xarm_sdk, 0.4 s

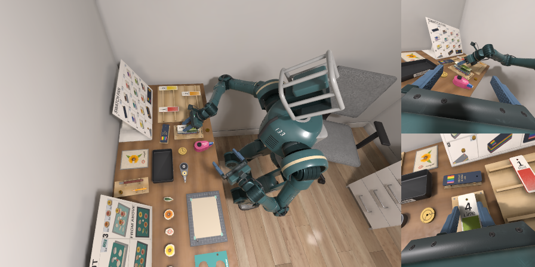R 530 -181 61, 68 0 -73, 0 -100 0, 41. L 361 104 186, 46 -89 -7, -88 -46 9, 110. Base. Camera 585 491 1004, -13 -54 -83, -99 12 7
right.set_servo_cartesian([530.2, -181.5, 61.2, 179.7, -43.0, 0.5])
right.set_gripper_position(315)
left.set_servo_cartesian([360.6, 103.6, 186.1, 127.2, -83.3, -9.7])
left.set_gripper_position(850)
base.move(0.0, 0.0, 0.0)

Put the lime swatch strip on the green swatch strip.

right.set_servo_cartesian([530.7, -181.1, 46.2, 179.7, -43.1, 0.5])
right.set_gripper_position(246)
base.move(-0.2, -0.1, 0.0)
